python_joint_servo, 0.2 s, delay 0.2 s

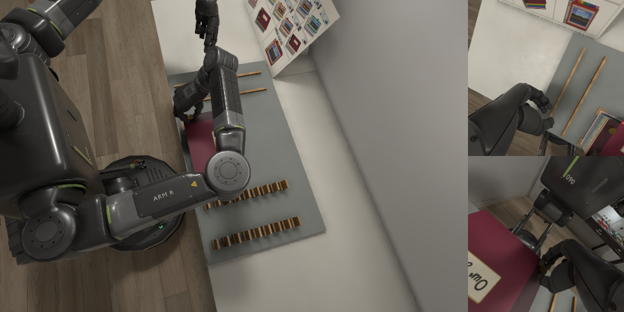R joints 96 8 -91 80 125 -98 -103, 381 24 882, 0 0 -100, -100 4 0, 14, tips 15 31 124, 24 60 126, 6 60 126, -10 40 66, -22 39 60. L joints 95 42 -74 80 96 -103 92, 519 201 947, -44 -59 -67, -42 -53 74, 15, tips 15 -32 125, 24 -62 126, 6 -62 126, -10 -41 66, -21 -40 59. Torso joints 215. Base. Camera 292 -346 1592, 22 25 -94, 90 -42 9
right.servo_j([1.682, 0.139, -1.594, 1.396, 2.189, -1.710, -1.806])
right.gripper.move(0.014)
right.move_thumb(0.015, 0.031, 0.124)
right.move_index(0.024, 0.060, 0.126)
right.move_middle(0.006, 0.060, 0.126)
right.move_ring(-0.010, 0.040, 0.066)
right.move_little(-0.022, 0.039, 0.060)
left.servo_j([1.651, 0.734, -1.287, 1.389, 1.683, -1.802, 1.598])
left.gripper.move(0.015)
left.move_thumb(0.015, -0.032, 0.125)
left.move_index(0.024, -0.062, 0.126)
left.move_middle(0.006, -0.062, 0.126)
left.move_ring(-0.010, -0.041, 0.066)
left.move_little(-0.021, -0.040, 0.059)
torso.move(0.215)
base.move(0.000, 0.000, 0.000)

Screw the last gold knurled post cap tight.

right.servo_j([1.688, 0.291, -1.600, 1.549, 2.196, -1.417, -1.412])
right.gripper.move(0.000)
right.move_thumb(0.016, 0.039, 0.122)
right.move_index(0.023, 0.055, 0.124)
right.move_middle(0.006, 0.056, 0.123)
right.move_ring(-0.010, 0.040, 0.064)
right.move_little(-0.021, 0.040, 0.058)
left.gripper.move(0.014)
left.move_index(0.024, -0.061, 0.126)
left.move_middle(0.006, -0.061, 0.126)
left.move_ring(-0.010, -0.041, 0.065)
left.move_little(-0.022, -0.040, 0.058)
